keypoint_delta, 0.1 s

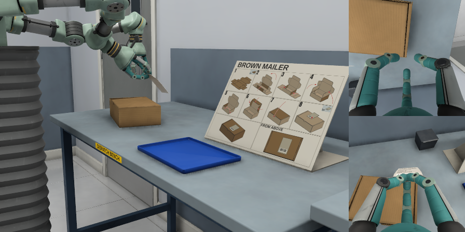R -110 119 1450, 74 59 32, 6 41 -91, 0, tips 0 -7 146, 6 2 146, -7 4 145. L -176 143 1659, 0 100 -1, -80 1 60, 37, tips 0 27 147, 23 -13 146, -23 -14 146. Base. Camera 1125, 0 20 98, 100 0 0

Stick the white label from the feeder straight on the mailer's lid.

R443495546502504490500503490t500508496i488495493m509494495 L511499507501500510500500496i501500500m500500500 B500500500
